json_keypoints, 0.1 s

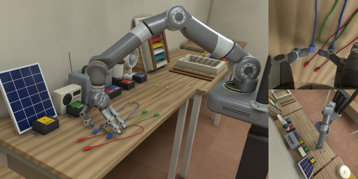R 559 428 29, -6 5 -100, -98 -21 5, 28, tips 0 -27 158, 30 125 157, 0 25 160, -30 125 157. Base. Camera -93 1257 646, 46 -81 -37, -85 -52 9
{"arm": {"points": [566.3, 421.1, 148.4, 582.1, 432.6, 27.6, 535.0, 422.7, 30.1], "thumb": [0.0, -26.6, 158.2], "index": [30.3, 124.6, 157.1], "middle": [0.0, 24.9, 160.2], "ring": [-30.3, 124.6, 157.1]}, "base": [0.0, 0.0, 0.000]}

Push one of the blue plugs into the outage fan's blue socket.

{"arm": {"points": [566.0, 419.6, 146.2, 581.8, 431.1, 25.4, 534.9, 421.1, 27.8], "thumb": [0.0, -26.5, 158.2], "index": [30.3, 124.9, 156.8], "middle": [0.0, 24.5, 160.3], "ring": [-30.3, 124.9, 156.8]}, "base": [-0.2, 0.0, 0.000]}
